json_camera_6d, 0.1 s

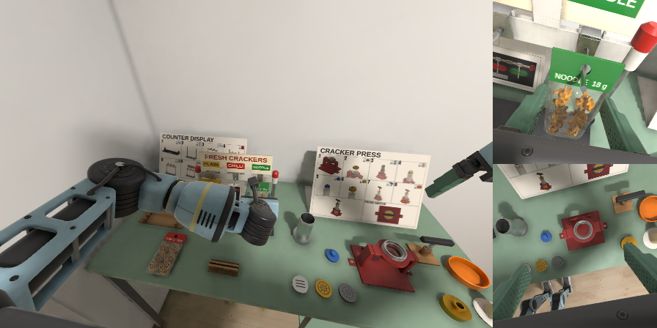R 423 58 333, 6 60 80, 99 9 -14, 110. L 44 114 617, 8 -13 99, 100 6 -8, 62. Base. Camera 637, 0 -81 -59
{"right": {"position": [0.423, 0.058, 0.333], "rotation": [0.160, -0.798, 0.581, 0.985, 0.093, -0.144], "gripper": 0.110}, "left": {"position": [0.044, 0.114, 0.617], "rotation": [0.047, -0.990, -0.135, 0.996, 0.058, -0.075], "gripper": 0.062}, "base": [0.000, 0.000, 0.000]}

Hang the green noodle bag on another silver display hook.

{"right": {"position": [0.423, 0.058, 0.333], "rotation": [0.160, -0.798, 0.581, 0.985, 0.093, -0.144], "gripper": 0.110}, "left": {"position": [0.045, 0.114, 0.620], "rotation": [0.049, -0.987, -0.150, 0.995, 0.060, -0.074], "gripper": 0.061}, "base": [0.000, 0.000, 0.000]}
